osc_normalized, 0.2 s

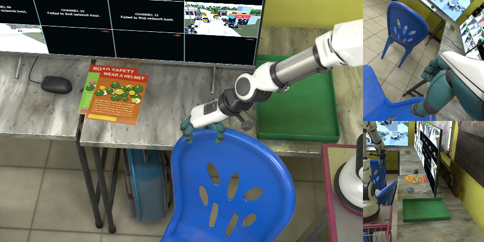R 723 -161 238, 0 0 -100, 100 -1 0, 60, tips 16 9 124, 21 84 125, 4 85 125, -8 26 89. Camera 727 697 1490, 4 -59 -81, -100 -6 0

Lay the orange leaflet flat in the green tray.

[0.110, -0.098, -0.023, -0.005, -0.011, -0.100, -0.26, 0.000, 0.000, 0.000, 0.000, 0.000, 0.000, 0.000, 0.000, 0.000, -0.004, 0.004, -0.011]
